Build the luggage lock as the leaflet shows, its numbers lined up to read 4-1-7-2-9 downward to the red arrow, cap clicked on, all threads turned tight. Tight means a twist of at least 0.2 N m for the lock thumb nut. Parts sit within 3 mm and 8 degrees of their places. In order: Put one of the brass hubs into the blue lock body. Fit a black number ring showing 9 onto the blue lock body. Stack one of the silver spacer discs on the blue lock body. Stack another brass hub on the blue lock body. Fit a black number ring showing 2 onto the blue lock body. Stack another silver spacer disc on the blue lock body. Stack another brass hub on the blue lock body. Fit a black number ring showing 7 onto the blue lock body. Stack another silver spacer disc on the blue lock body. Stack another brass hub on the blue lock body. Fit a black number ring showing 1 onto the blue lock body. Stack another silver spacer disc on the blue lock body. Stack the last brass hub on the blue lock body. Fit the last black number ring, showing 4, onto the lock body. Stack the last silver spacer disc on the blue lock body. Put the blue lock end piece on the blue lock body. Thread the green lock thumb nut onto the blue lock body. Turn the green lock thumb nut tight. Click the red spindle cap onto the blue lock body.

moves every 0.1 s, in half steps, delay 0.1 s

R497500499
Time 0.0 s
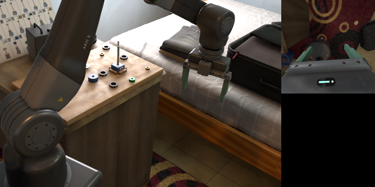C534 R552639468500600500588500452110e484529435

B502496505
B506485517
B512470532
B517458545
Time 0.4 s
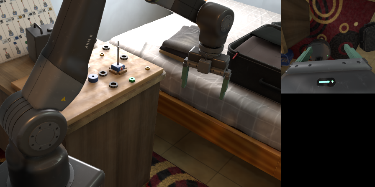C534 R554639471500600500589500455110e485529436

B521450553
B522449555
B521452552
B517460544
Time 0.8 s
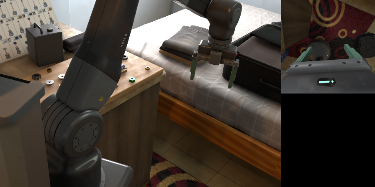C534 R563639487500600500595500470110e499529441

B512472531
B506486515
B504494508
B508492512
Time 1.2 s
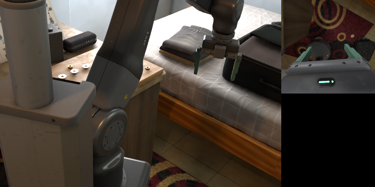C534 R566639496500600500597500477110e508529446

B515484522
B523475533
B530468542
B536463551
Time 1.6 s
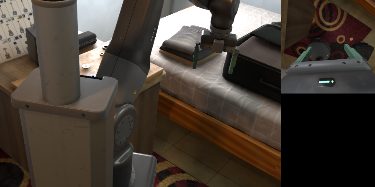C534 R566639508500600500599500485110e512529453

B541459557
B544456562
B547453566
B548452568
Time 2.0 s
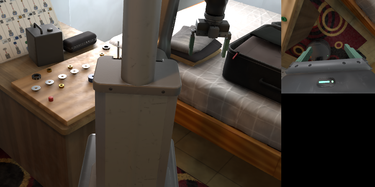C534 R565639537500600500600500502110e521529472

B548452567
R497502499 B546453565
B544455562
B540459557
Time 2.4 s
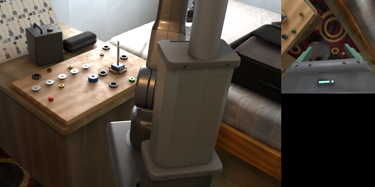C534 R558639569500600500597500522110e528529496

B535464550
B529470542
B523476533
B516483523
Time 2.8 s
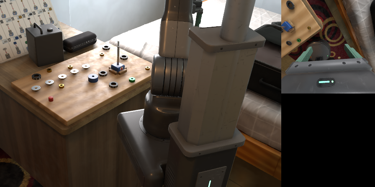C534 R549639590500600500593500536110e529529515

B508491512
hold
hold
hold
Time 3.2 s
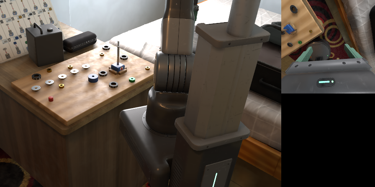C534 R547639594500600500592500539110e529529520

hold
R472504494495494498500
R441506487490488496500
R415510483486484493500
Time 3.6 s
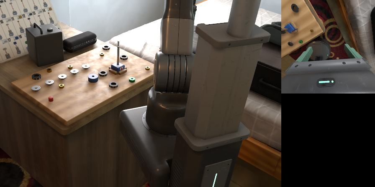C534 R543640594501600497591500541110e528529521

R404512481485482491500
R395514480483480490500
R395512480483480490500
R395512480483480490500
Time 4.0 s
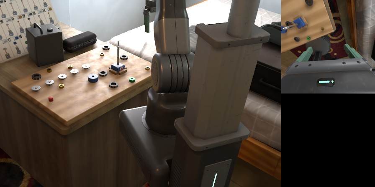C534 R522642591509599486584500554110e518531523

R397512480485480489500
R397512482484480487500
R397512482486480486500
R402514482487480488500
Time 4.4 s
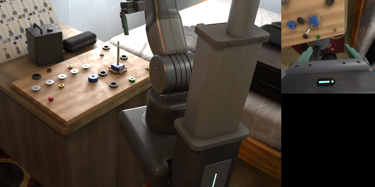C534 R500644587521595477575500566110e504536526

R411512483487482490500
R434508486491488493500
R457506490496492495500
R481504495
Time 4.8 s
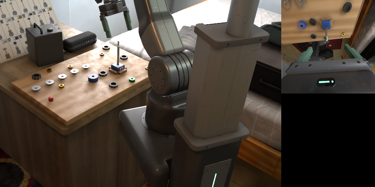C534 R483646584531591472567500574110e491542529

hold
R501500497498500501500
hold
hold
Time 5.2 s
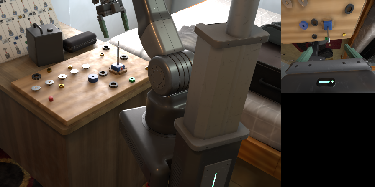C534 R481646584531591472566500575110e489543529

hold
hold
hold
R501502497
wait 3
R528504504502506499460
R559506508502514499460
R585512513500520500460
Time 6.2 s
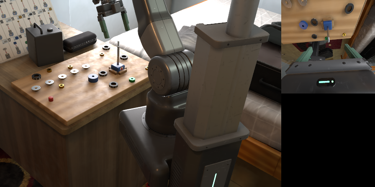C534 R483647584531591472567500574110e490543529

R595522515500524500500
R592544514500526500460
R579566513500528500460
R559586508500526500468
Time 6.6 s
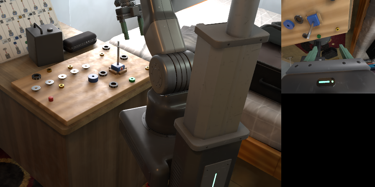C534 R502652587526591467579500561067e500543535

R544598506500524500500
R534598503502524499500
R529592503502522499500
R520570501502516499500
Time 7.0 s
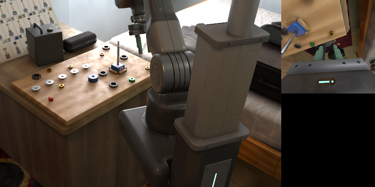C534 R514674589518591462590500543035e505556549

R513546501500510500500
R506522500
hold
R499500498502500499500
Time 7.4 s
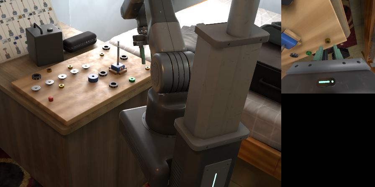C534 R516683590515590460593501537035e506560553

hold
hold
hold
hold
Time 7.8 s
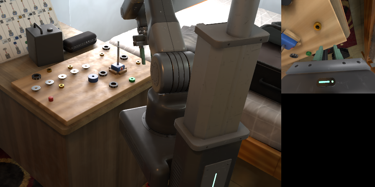C534 R516683590516591461593500537035e506560553

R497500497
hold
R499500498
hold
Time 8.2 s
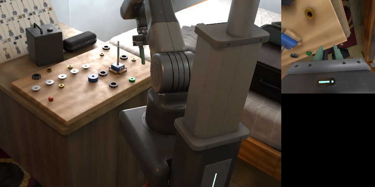C534 R516682590516591461593500537035e506560552

hold
R483500516
R464500534
R447500550
R440502559
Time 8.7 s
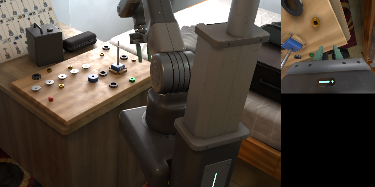C534 R511682595516591461593500537035e504562554

R443504556
R454508545
R470516527
R486528512
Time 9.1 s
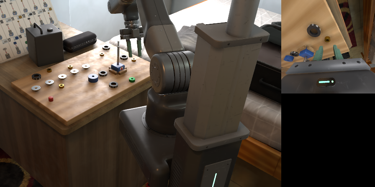C534 R501683606516591461593500537035e498571558

R496530502
R499526498
R499516498
hold
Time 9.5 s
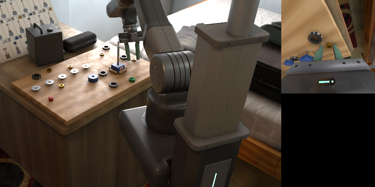C534 R500689607516591461593500537035e497576560

hold
hold
R501500497500500500465
hold
R499502498
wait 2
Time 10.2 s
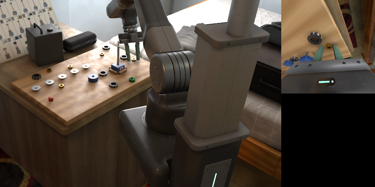C534 R500689607516591461593500537035e497577560

R499500498
hold
hold
R499492498
R498476496
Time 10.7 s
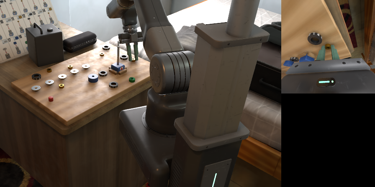C534 R500689607516591461593500537020e497577560

R493454488
R484432476
R477414466
R475406460
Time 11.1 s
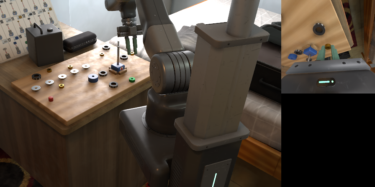C534 R497675603516591461593500537020e497566553

R472402458
R469402456
R466414449
R459436437
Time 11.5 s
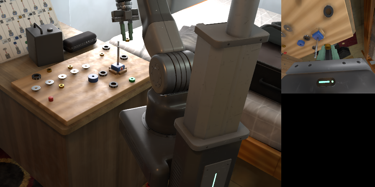C534 R490654594516591461593500537020e496551541

R459460437
R467482451
R479498470
R492502486
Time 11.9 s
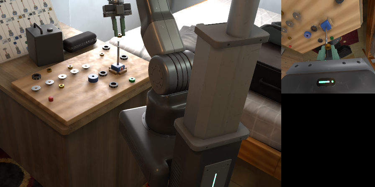C534 R483649584516591461593500537020e494545534

hold
hold
hold
hold
R501512497
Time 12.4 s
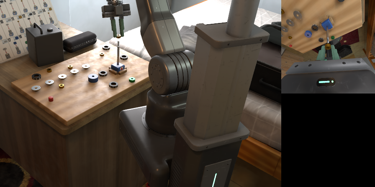C534 R483649583516591461593500537020e494544533

R502524495
R502530495
R501532497
R499548498
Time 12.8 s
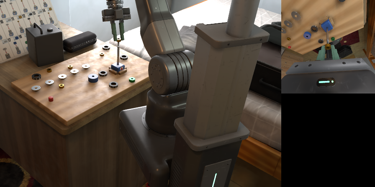C534 R483654583516591461593500537020e493546534

R499568498
R499578498
R501580497
R501576497
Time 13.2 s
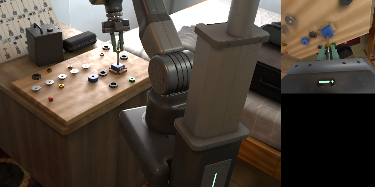C534 R483670583516590460593500537020e489554541

R499566498
R499548498
R499528498
R499514498
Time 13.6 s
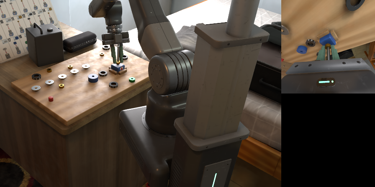C534 R483681583516590460593500537020e487560545

hold
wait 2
R502500499500500500532
hold
R499500498
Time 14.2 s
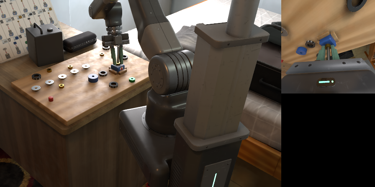C534 R483682583516591461593500537020e487561545

hold
hold
hold
R502488499500502500500
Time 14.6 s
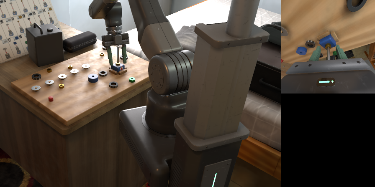C534 R483681583516591460593500537052e487561545

R501466497500508500500
R499438498500520500500
R499412498500536500500
R501394497500548500500
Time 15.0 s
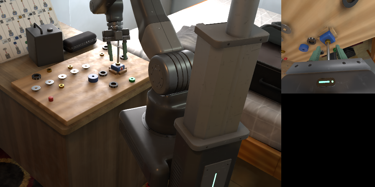C534 R483674583513590459595500530052e490556543

R500388496500554500500
R496406476500556500500
R494440442500556500500
R490472411498556501500
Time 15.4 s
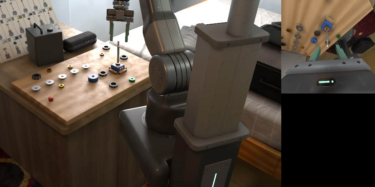C534 R483652581497591458600500492052e499542533

R487494395498556501500
R487516399500558500500
R489540414500558500500
R494566438500558500500
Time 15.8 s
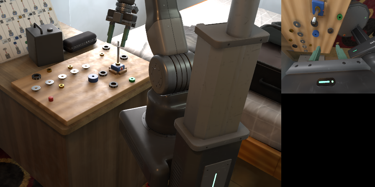C534 R480650561479591463587500451052e505531519

R496590465500558500500
R498604486500556500500
R500606496500552500500
R501590497500542500500
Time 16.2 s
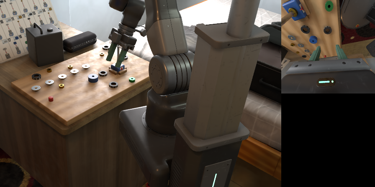C534 R479667552466591475559500419052e504533522

R500564500500530500500
R502538499500518500500
R501516497
R499504498
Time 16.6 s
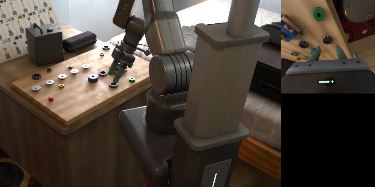C534 R479682552461591483538499407052e501541532

hold
hold
hold
R500518500
R500534500
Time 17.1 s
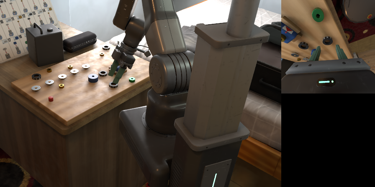C534 R479682552461591484537499407052e501541532

R500536500
R502528499
R501516497
hold
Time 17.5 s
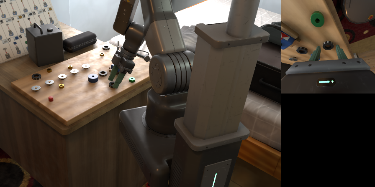C534 R479688552461591484537499407052e499546537

hold
hold
R499502498500500500460
R499502498500500500460
R500502500500500500460
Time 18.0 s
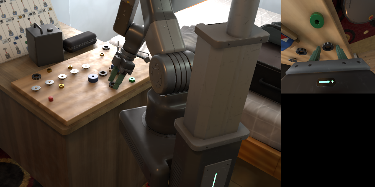C534 R479689552461591484537499407052e499546538

R500502500502500499460
R499502498502500499490
R499502498500500500490
R501492497500500500490
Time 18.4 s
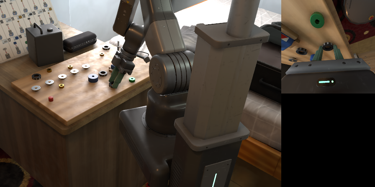C534 R479689552461591484537500407036e499546538

R502476499500496500500
R499460498500484500500
R499450498500466500500
R499442498500452500500
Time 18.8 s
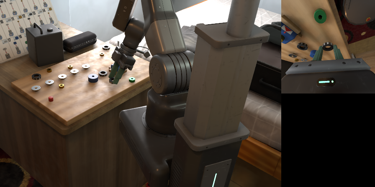C534 R479683552463591481545500411036e500543534

R500436500500444500500
R499434498500440500500
R499434498500438500500
R499434498498438501500
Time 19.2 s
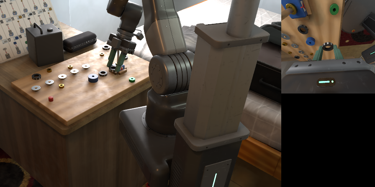C534 R479668552474591467578500437036e501536526

R499434498498440501500
R501438502500440500500
R501444508500440500500
R503458523499440498500
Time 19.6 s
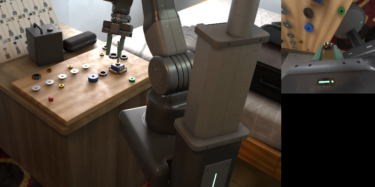C534 R479654552490591459598500478036e500532518

R503476540499440498500
R505490554500440500500
R508498562500440500500
R509502565500440500500
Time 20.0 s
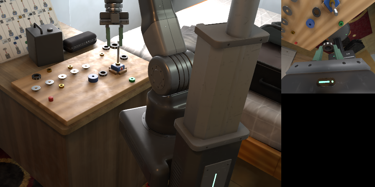C534 R480649562510591459597500523036e496534520

R508504566500440500500
R509502565502440499500
R509502563502442499500
R506502552500452500500
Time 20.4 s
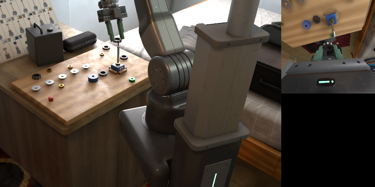C534 R482649577527591467578500563036e491540526

R504502537500466500500
R504502520502480499500
hold
hold
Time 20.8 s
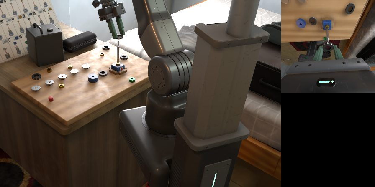C534 R483649584534590474562500579036e489543529

hold
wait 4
R502502499
hold
hold
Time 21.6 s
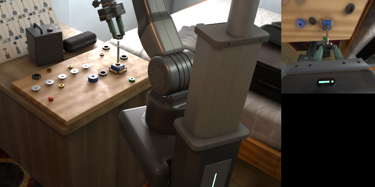C534 R483649584534590474562500579036e489543529

R501500497
hold
R501504497
R501516497
R501532497
R499554498
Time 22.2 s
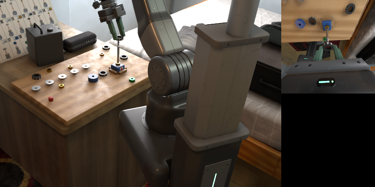C534 R484651584534590474562500579036e489544529

R499572498501500502500
R501580497
R501580497
R499574498
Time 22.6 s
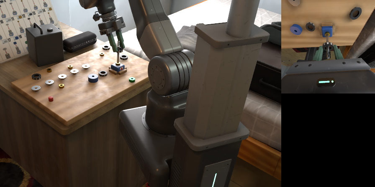C534 R484669584533591474562500579036e485552536

R499566498
R502548499
R502530499
R499520498
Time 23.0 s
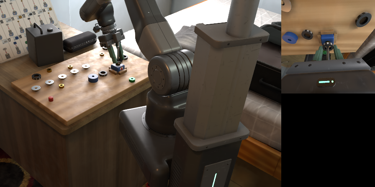C534 R484679584533591474562500579036e482558540

R499516498
R501512497
hold
hold
